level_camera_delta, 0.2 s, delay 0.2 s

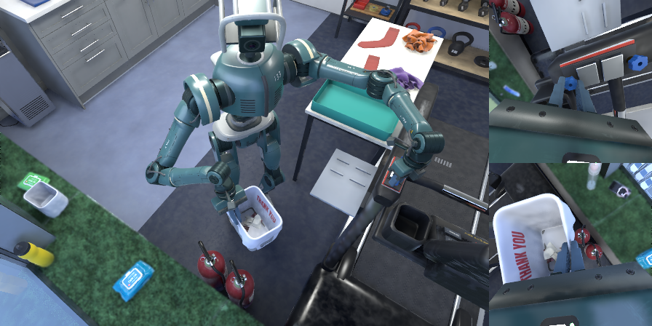R -43 965 394, 25 88 -40, -85 0 -53, 5. L 501 852 486, 0 100 0, 91 0 42, 22. Base. Camera 1990, -1 83 55, 100 2 0

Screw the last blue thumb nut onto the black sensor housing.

R500499501500500500499 L499499500501506499512 B500500500
